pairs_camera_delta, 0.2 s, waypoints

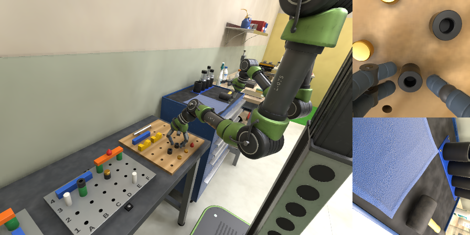R 342 -177 1151, -40 24 88, -20 -96 17, 126, tips 0 -75 146, 12 74 147, -12 74 147. L 4 141 911, -11 88 47, -98 -18 9, 32, tips 0 25 146, 12 -24 146, -12 -24 146. Base. Camera 1439, 11 -88 -47

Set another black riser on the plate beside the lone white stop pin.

R: thumb thumb_x=+0 thumb_y=+0 thumb_z=+0 index index_x=+0 index_y=+0 index_z=+0 middle middle_x=+0 middle_y=+0 middle_z=+0 | L: position x=+0 y=+3 z=+1 thumb thumb_x=+0 thumb_y=+0 thumb_z=+0 index index_x=+0 index_y=+0 index_z=+0 middle middle_x=+0 middle_y=+0 middle_z=+0 | base forward=+0 left=+0 turn_left=+0.0
